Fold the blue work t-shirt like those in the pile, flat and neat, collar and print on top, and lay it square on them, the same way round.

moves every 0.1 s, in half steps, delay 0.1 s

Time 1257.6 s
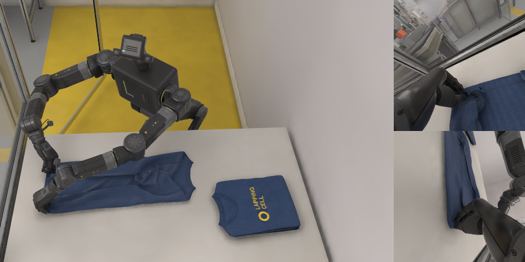C549 R361911534484593466587498452000t515543626i520559625m504550626r487553621l472550609e341878634 L368911485494600497591507541000t514464626i521450626m504450627r487453622l472451610e461862532

Rt504535482i499479492m501489494 Lt505463482i498521490m501511494
R499508502
L502504501
Rt505532483i503480492
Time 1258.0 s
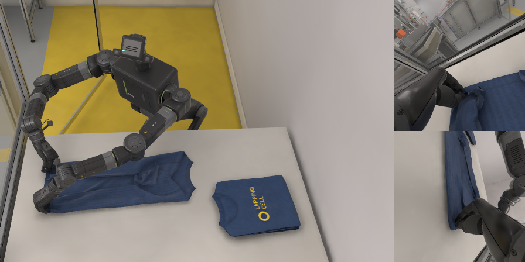C549 R361911534484593466587498452000t514548624i517557625m503546625r487547621l472549610e341878634 L368911485494600497591507541000t514461625i522451625m502451626r487453622l472451610e461862532

hold
hold
Ri502478491 L502506501
hold
hold
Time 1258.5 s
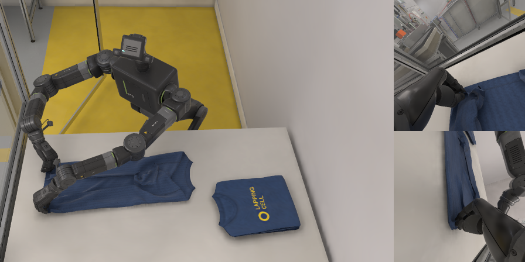C549 R360910533483592466587498451000t516550623i520558626m504543623r487547621l472549609e341878634 L368911485494600497591507541000t514461624i521451625m501450626r487453622l472451610e461862532

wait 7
R503508502
hold
hold
hold
hold
R503504502 L504500501
R505498504 L506492502499500502500
R506486505503498500500 L506482502
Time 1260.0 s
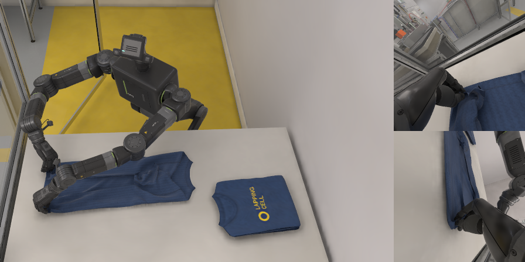C549 R361910533483593466587498451000t516551623i522558626m505540621r487547621l472549609e341878634 L368911485494600497591507541000t514461624i521451625m501450626r487453622l472451610e461862532

R506474505 L509470501
R509460504503498500500 L512458504499500504500
R514454505504498501500 L515452506
R518452503506498499500 L516452505499500504500
